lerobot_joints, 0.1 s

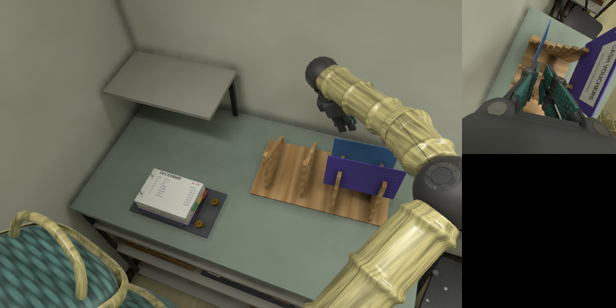R joints 121 29 51 87 -82 -81 128, 875 -240 315, 15 -37 -92, -98 -20 -8, 12. Torso joints 711. Base. Camera 91 -293 1213, 51 31 -80, 39 -92 -11
{"j1.pos": 121.4, "j2.pos": 28.9, "j3.pos": 50.9, "j4.pos": 86.8, "j5.pos": -82.2, "j6.pos": -81.1, "j7.pos": 128.3, "grip.pos": 11, "t1.pos": 710.6, "forward.pos": 0.0, "left.pos": 0.0, "turn_left.pos": 0.0}

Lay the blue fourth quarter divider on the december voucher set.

{"j1.pos": 117.2, "j2.pos": 21.9, "j3.pos": 48.4, "j4.pos": 78.5, "j5.pos": -81.1, "j6.pos": -86.1, "j7.pos": 130.7, "grip.pos": 11, "t1.pos": 709.4, "forward.pos": 0.0, "left.pos": 0.0, "turn_left.pos": 0.0}
